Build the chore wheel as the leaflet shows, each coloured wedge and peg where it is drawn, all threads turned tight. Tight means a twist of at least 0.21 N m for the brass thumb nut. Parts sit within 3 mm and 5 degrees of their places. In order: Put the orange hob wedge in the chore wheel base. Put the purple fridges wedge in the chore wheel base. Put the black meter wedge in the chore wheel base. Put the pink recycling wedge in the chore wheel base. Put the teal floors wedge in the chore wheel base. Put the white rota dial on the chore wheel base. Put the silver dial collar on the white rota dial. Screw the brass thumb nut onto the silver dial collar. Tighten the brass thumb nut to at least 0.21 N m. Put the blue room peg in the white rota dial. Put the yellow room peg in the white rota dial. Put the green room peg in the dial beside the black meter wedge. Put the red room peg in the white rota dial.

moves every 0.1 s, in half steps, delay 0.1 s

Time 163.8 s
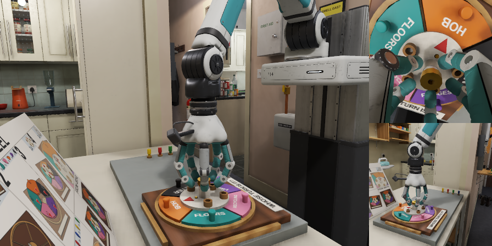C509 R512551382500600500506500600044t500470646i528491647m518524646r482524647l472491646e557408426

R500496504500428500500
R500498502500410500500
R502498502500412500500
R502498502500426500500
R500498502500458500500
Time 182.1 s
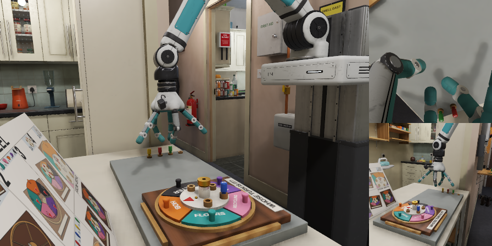C509 R487541448501600499446501584032t500476646i613463629m514519647r486519647l387463629e546396461

R437512622502456500500
R439518620502458500500
R443526614500458502500
R452536598500464502500
R462542576502472502500
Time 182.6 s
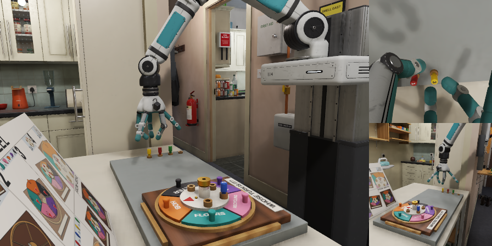C509 R470547480501600499417501555032t500476646i613463629m514519647r486519647l387463629e537405478

R478542548502482502500
R490538522502492502500
R498524506
hold
R502498500
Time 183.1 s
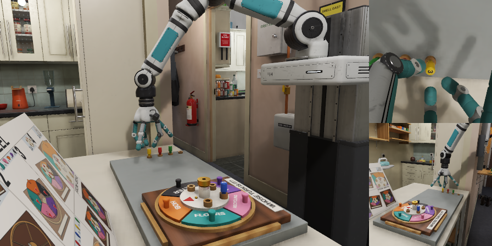C509 R465556489500600500411500545032t500476646i613463629m514519647r486519647l387463629e531416484

R502498500500500500500
hold
Rm499499500r500499500
R502506500t500504500m497496500r502497500
R502518498t500505500r503496500
R502526498t500505500m497496500r503496500
